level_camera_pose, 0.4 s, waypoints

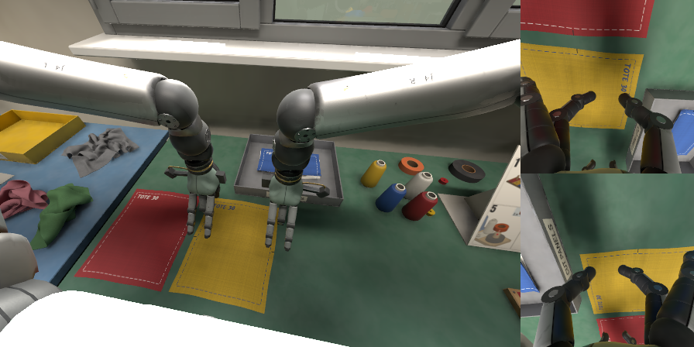R 61 464 275, 0 100 0, -19 0 -98, 33, tips 0 -26 145, 23 103 129, 0 24 146, -23 103 129. L -137 467 307, 0 100 0, 17 0 99, 33, tips 0 26 145, 23 -101 131, 0 -25 147, -23 -102 130. Base. Camera 1373, 0 75 66, 100 0 0
R515616319500600500481500402033t500500500i500500500m500500500r500500500 L466617327500600500517500599033t500500500i500500500m500500500r500500500 B500500500

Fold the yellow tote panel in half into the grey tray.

R504631302500600500480500402033r500499501 L454631311500600499518501598034i500498498r500499499
